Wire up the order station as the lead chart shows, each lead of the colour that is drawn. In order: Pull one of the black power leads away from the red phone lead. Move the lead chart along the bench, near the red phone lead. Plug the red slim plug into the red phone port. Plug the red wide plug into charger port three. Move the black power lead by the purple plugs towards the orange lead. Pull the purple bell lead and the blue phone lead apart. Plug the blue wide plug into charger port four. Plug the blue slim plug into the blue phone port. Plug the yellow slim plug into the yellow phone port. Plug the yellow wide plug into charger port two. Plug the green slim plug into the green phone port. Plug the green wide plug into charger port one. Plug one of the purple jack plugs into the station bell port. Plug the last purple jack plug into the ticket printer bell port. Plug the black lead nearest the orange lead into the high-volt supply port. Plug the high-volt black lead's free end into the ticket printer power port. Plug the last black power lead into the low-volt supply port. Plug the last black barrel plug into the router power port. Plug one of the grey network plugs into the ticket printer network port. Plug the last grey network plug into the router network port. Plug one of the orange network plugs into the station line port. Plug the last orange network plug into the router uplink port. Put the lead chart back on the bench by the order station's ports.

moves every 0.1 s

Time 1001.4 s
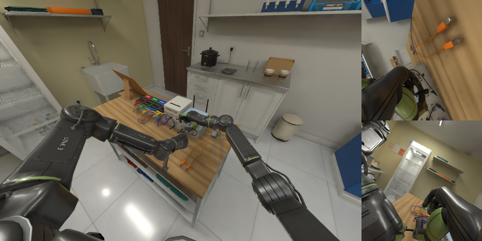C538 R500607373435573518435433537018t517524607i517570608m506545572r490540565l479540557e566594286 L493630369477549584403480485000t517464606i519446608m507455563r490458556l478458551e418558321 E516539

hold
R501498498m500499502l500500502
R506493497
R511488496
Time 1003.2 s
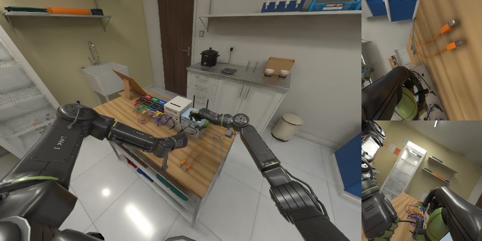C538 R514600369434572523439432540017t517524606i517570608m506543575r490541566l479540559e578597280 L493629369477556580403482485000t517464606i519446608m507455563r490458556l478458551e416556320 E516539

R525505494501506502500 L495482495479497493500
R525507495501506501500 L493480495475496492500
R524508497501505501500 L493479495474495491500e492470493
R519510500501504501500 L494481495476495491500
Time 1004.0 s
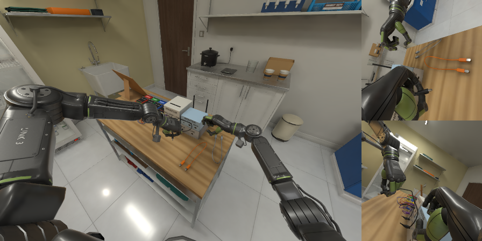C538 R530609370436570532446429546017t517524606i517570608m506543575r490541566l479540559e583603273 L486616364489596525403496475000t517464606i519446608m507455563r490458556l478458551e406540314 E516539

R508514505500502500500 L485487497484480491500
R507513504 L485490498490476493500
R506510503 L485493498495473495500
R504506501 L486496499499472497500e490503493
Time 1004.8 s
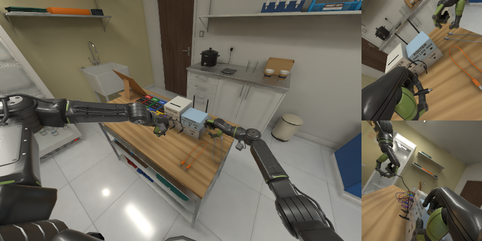C538 R534616373437570533447429547017t517524606i517570608m506543575r490541566l479540559e581603274 L474612363497600505447503415000t518464606i519446608m507455563r490458556l478458551e396542307 E516539

L487501501501472499500
L488502501501472499500
L489503501501472499500e510501508
L488504502501472499500t503479487e511501509
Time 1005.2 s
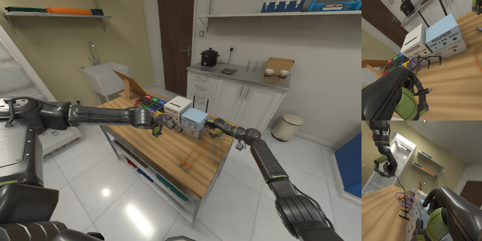C538 R534616373437570533447429547017t517524606i517570608m506543575r490541566l479540559e581603274 L468613364497600505487505401000t518465606i519446608m507455563r490458556l478458551e397544309 E516539

L488504502502472499500e514501510
L489505502502472499500
L490506502501472499500
L491506502501472499500
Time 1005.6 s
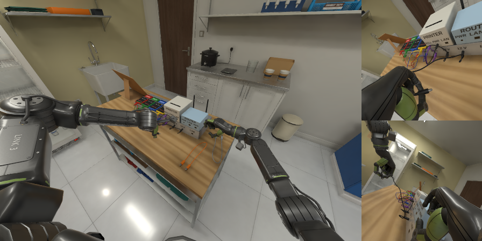C538 R534616373437570533447429547017t517524606i517570608m506543575r490541566l479540559e581603274 L463616366497600506529506405000t517464606i519446608m507455563r490458556l478458551e402545312 E516539

L491507502501472499500
L492508502501472498500
L493509503502473496500e515506509
L495508502502480496500
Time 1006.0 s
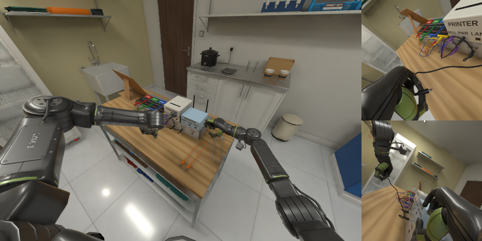C538 R534616373437570533447429547017t517524606i517570608m506543575r490541566l479540559e581603274 L459620368499600507566506425000t517464606i519446608m507455563r490458556l478458551e409548317 E516539

L498503500501490499500
hold
hold
hold
hold
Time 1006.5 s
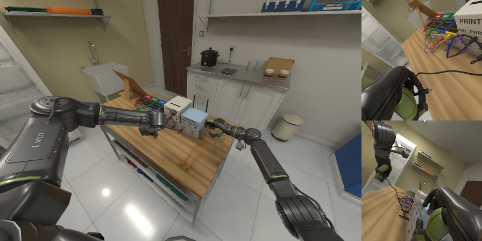C538 R534616373437570533447429547017t517524606i517570608m506543575r490541566l479540559e581603274 L458621368499600507572506431000t517464606i519446608m507455563r490458556l478458551e410548318 E516539

L501507498503497496500
L502516498506494492500
L502525498508491489500
L503529498509489487500
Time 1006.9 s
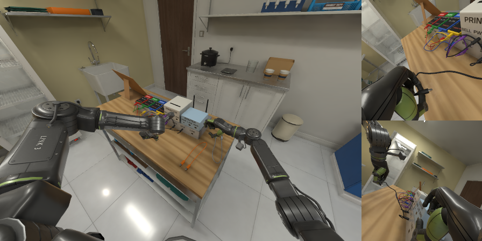C538 R534616373437570533447429547017t517524606i517570608m506543575r490541566l479540559e581603274 L459627368509599515578503438000t517464606i519446608m507455563r490458556l478458551e409553317 E516539

L507533499509489487500
L512532502508490488500e511521504
L518527506507492491500
L523522508505494494500
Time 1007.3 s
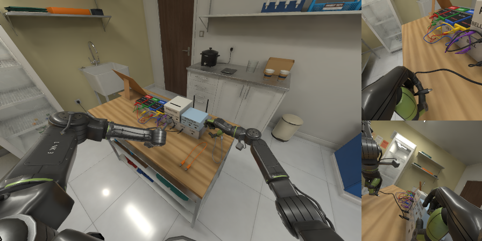C538 R534616373437570533447429547017t517524606i517570608m506543575r490541566l479540559e581603274 L465641370522593529586495450000t517464606i519446608m507455563r490458556l478458551e413562318 E516539

L527513510503497496500
L528503512502498498500
L526495513
L524492512e526498508
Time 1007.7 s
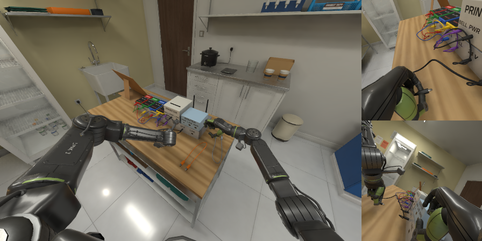C538 R534616373437570533447429547017t517524606i517570608m506543575r490541566l479540559e581603274 L476645376524591532588493453000t517464606i519446608m507455563r490458556l478458551e423567322 E516539

L521488511
L518486510
L515484510
L513484510
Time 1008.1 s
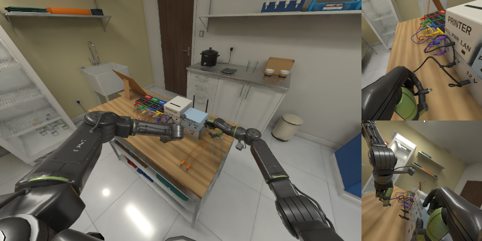C538 R534616373437570533447429547017t517524606i517570608m506543575r490541566l479540559e581603274 L484640381524592532588493453000t517464606i519446608m507455563r490458556l478458551e431565324 E516539

L513483510
L513482510
L511484509
L509487507
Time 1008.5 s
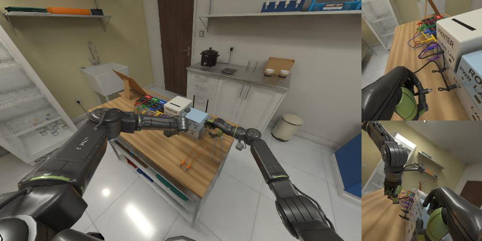C538 R533616373437570533447429547017t517524606i517570608m506543575r490541566l479540559e581603274 L490633386524591532588493453000t517464606i519446608m507455563r490458556l478458551e436563325 E516539

L505492503
hold
hold
hold
L504499508
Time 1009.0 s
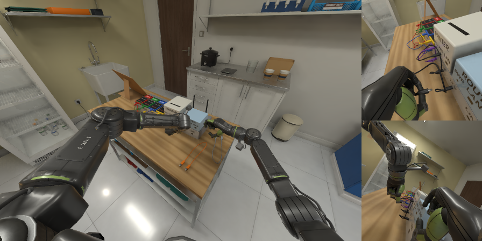C538 R533616373437570533447429547017t517524606i517570608m506543575r490541566l479540559e581603274 L491631387524591532588493453000t517464606i519446608m507455563r490458556l478458551e437562325 E516539

L509500516
L511500519e523502501
L510500517499500500500
L509498514
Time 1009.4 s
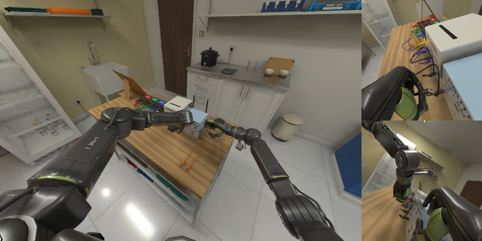C538 R534616373437570533447429547017t517524606i517570608m506543575r490541566l479540559e581603274 L495632395524592531588493453000t517464606i519446608m507455563r490458556l478458551e445563326 E516539

L507499511
L506499509
L505499507
L503498503
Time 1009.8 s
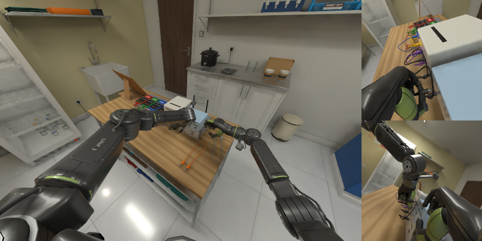C538 R533616373437570533447429547017t517524606i517570608m506543575r490541566l479540559e581603274 L498632400524592531588492453000t517464606i519446608m507455563r490458556l478458551e451565325 E516539

L501498500501499500500
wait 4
L499499499
hold
hold
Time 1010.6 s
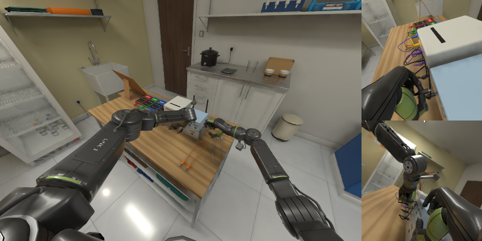C538 R533616373437570533447429547017t517524606i517570608m506543575r490541566l479540559e581603274 L498632400524592532588493454000t517464606i519446608m507455563r490458556l478458551e452565325 E516539

L499498499
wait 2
L501498499
hold
L502498500
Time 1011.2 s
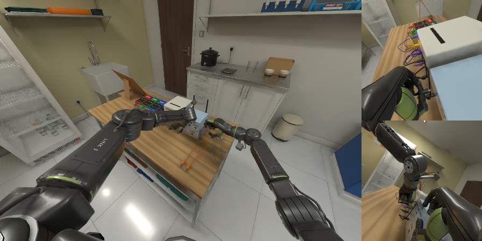C538 R533616373437570533447429547017t517524606i517570608m506543575r490541566l479540559e581603274 L498631400524592532588493454000t517464606i519446608m507455563r490458556l478458551e452565325 E516539

hold
L501499500
L500499500
L501499500
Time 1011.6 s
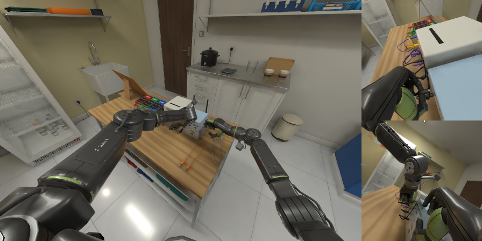C538 R533616373436570533447429547017t517524606i517570608m506543575r490541566l479540559e581603274 L499631401524592532588493454000t517464606i519446608m507455563r490458556l478458551e453565325 E516539

L501498500
L500498500
L499498500
L500499500
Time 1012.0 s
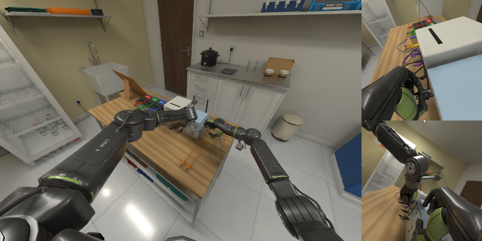C538 R533616373437570533447429547017t517524606i517570608m506543575r490541566l479540559e581603274 L499631401524592532588493454000t517464606i519446608m507455563r490458556l478458551e454565325 E516539

L501499499
L501498499
L501497499
L501497500
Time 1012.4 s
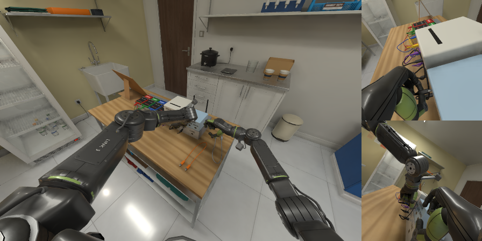C538 R534616373437570533447429547017t517524606i517570608m506543575r490541566l479540559e581603274 L499631402524592532588493454000t516464606i519446608m507455563r490458556l478458551e454565325 E516539

L500497500
L501498500
L502498500
L502498500
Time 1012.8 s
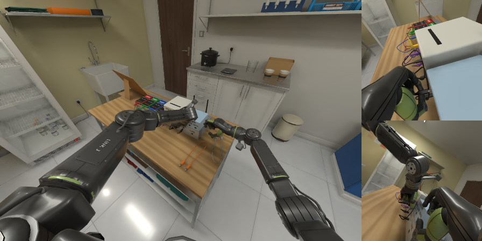C538 R534616373437570533447429547017t517524606i517570608m506543575r490541566l479540559e581603274 L500631402524592532588493454000t516464606i519446608m507455563r490458556l478458551e455565325 E516539

hold
hold
L502498500500499500500
L503498501501498499500
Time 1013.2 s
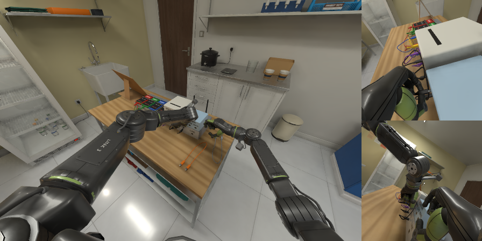C538 R534616373437570533447429547017t517524606i517570608m506543575r490541566l479540559e581603274 L500631402524592532589493455000t516464606i519446608m507455563r490458556l478458551e456565325 E516539

L504497501501497499500
L505497502501497499500
L506498502
L506499502500499499500
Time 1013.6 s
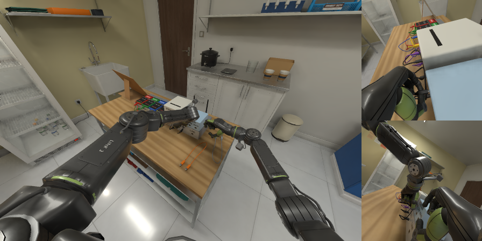C538 R534616374437570533447429547017t517524606i517570608m506543575r490541566l479540559e581603274 L501631403523591534591492458000t515464605i519445608m507455563r490458556l478458551e458566325 E516539

L506499503
L505498504500499499500
L506497504
L506497504
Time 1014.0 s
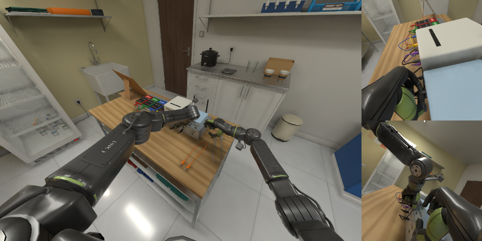C538 R534616374437570533447429547017t517524606i517570608m506543575r490541566l479540559e581603274 L501631404524591534591491460000t514464605i519445608m507455563r490458556l478458551e461567325 E516539

L505496502500500500500
L506495501
L506496501
L505496501
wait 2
L505496502
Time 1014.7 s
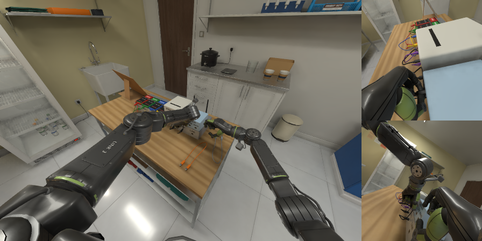C538 R534616374437570533447429547017t517524606i517570608m506543575r490541566l479540559e581603274 L501631404523591534591491461000t514464605i519445608m507455563r490458556l478458551e462567324 E516539

hold
hold
hold
L504497500
L502497499
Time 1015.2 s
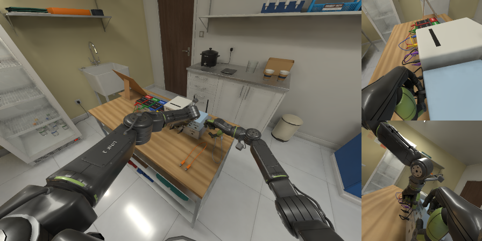C538 R534616374437570533447429547017t517524606i517570608m506543575r490541566l479540559e581603275 L501631404523591534591491460000t514464605i519445608m507455563r490458556l478458551e461567325 E516539

L500497498
L499498498
L499498497
hold
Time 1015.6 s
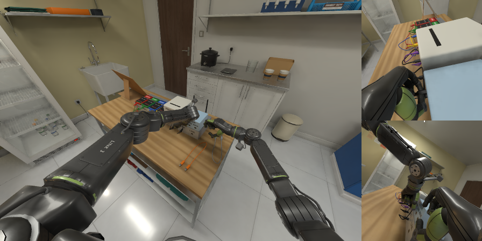C538 R533616373436570533447429547017t517524606i517570608m506543575r490541566l479540559e581603274 L500631403524591534591491460000t515464606i519446608m507455563r490458556l478458551e458566324 E516539

hold
L500498499t505479487r500499500
Lt504485491i503514490m500501503r500500502l500501501
Lt503496497i501502496m500501506r500501504l501503503
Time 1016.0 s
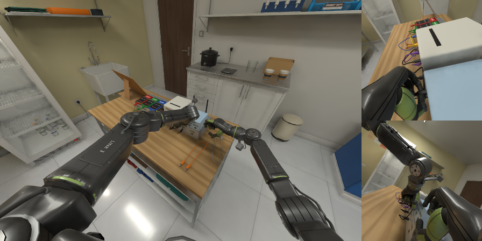C538 R533616373437570533447429547017t517524606i517570608m506543575r490541566l479540559e581603274 L501631403524591534591491460000t515464606i519445608m507456564r490458557l478459552e459566324 E516539

Lt502504501i499493499m499501510r500501506l501502505
Lt502505502i498491500m499500509r500501504l500501504
Lt502506502i498492500m500500502l500500503
Lt501503500i499496500m500500502r500500502
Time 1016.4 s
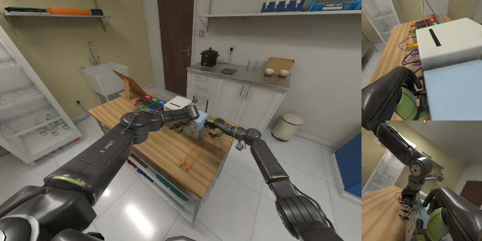C538 R533616373436570533447429547017t517524606i517570608m506543575r490541566l479540559e581603274 L501631403524591534591491460009t517470607i518436608m506456572r490459562l478461557e459566324 E516539

Lt500500499i500500501r500500502l500500502
L499498498i500501500r500500502
L497492495r500500502l500500502
L495485492e489489503
L491484488i500501500r500501501l501500501e483487504
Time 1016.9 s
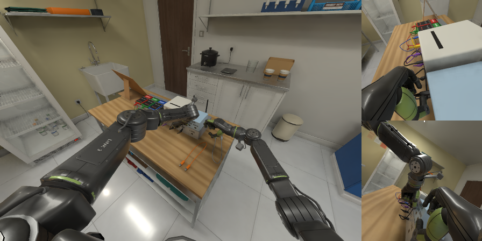C538 R533616373436570533447429547017t517524606i517570608m506543575r490541566l479540559e581603274 L500628402524591534591491460008t517469606i518436608m506457574r490459565l478461559e455564325 E516539

L489486484r500501501e478489503
L487488482e476492502
L488488482e479492501
L490490485
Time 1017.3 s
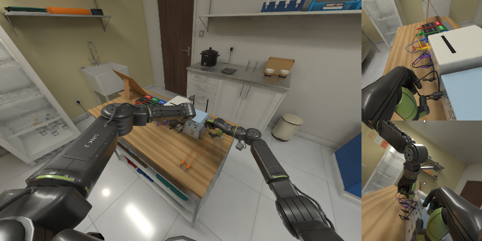C538 R534616373437570533447429547017t517524606i517570608m506543575r490541566l479540559e581603274 L495623395524591534591491460007t517469606i518437608m506457574r490460566l479461560e445559326 E516539

L493492489
L496496493
hold
hold
hold
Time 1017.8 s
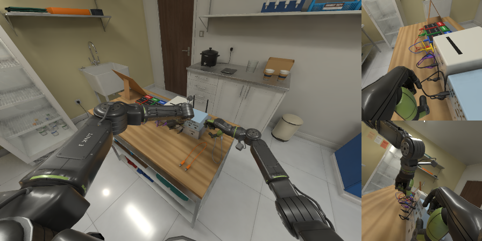C538 R534616373436570533447429547017t517524606i517570608m506543575r490541566l479540559e581603274 L493621392524591534591491460007t517469606i518437608m506457574r490460566l479461560e441558326 E516539

L497500502502502503500t500502500i500499500
L493501505504503506500
L489502508506505510500
L487503511507507513500
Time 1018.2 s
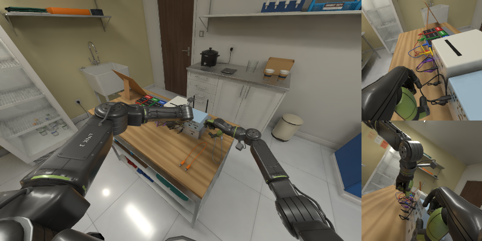C538 R533616373436570533447429547017t517524606i517570608m506543575r490541566l479540559e581603274 L490622395517591537590501456009t517471606i518436608m506457574r490460566l479461560e442558326 E516539

L487507512508508514500
L487511512508507513500
L489515511507506511500e510509500
L491517510506505509500
